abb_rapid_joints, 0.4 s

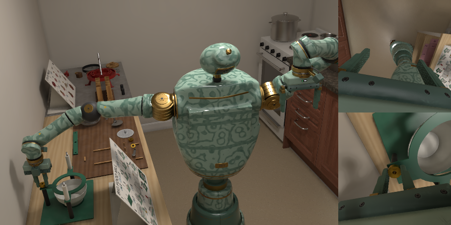R joints 71 99 -111 39 -72 79 88, 104 -817 138, 0 0 -100, -1 100 0, 27. L joints 163 43 -119 102 -88 125 -173, 356 233 545, 7 0 -100, 0 -100 0, 110. Torso joints 384. Base. Camera 1474 -299 1168, -88 5 -47, 9 99 -6
T_ROB_R: MoveAbsJ [70.8,98.7,-111.3,38.7,-72.4,78.8,88.1], vmax, fine, tool0;
T_ROB_R: g_MoveTo 26.9;
T_ROB_L: MoveAbsJ [162.9,43.4,-119.1,102.0,-88.0,125.4,-172.9], vmax, fine, tool0;
T_ROB_L: g_MoveTo 110.0;
Set_torso [384.4];
Set_base [0.0,0.0,0.0];

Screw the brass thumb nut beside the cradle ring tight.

T_ROB_R: MoveAbsJ [68.1,98.8,-109.7,39.3,-71.1,78.2,141.1], vmax, fine, tool0;
T_ROB_R: g_MoveTo 16.8;
T_ROB_L: MoveAbsJ [163.0,43.4,-119.1,102.0,-88.0,125.5,-172.9], vmax, fine, tool0;
